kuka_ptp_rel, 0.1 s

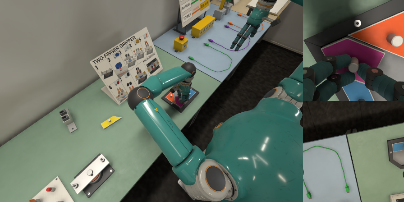R joints 42 135 13 99 -42 104 118, 364 -353 335, 0 0 -100, 0 100 0, 126, tips 0 -75 146, 12 74 147, -12 74 147. L joints 129 33 -90 98 -77 77 72, 432 -56 40, -2 1 -100, 95 -31 -2, 3, tips 0 12 146, 12 -11 147, -12 -5 145. Torso joints 364. Base. Camera 155 373 768, 44 -33 -84, -63 -78 -2

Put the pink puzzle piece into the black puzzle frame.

L: PTP_REL {A1 -0.18, A2 -0.09, A3 -0.13, A4 0.05, A5 -0.22, A6 -0.18, A7 0.11}
L: GRIP(0.0)
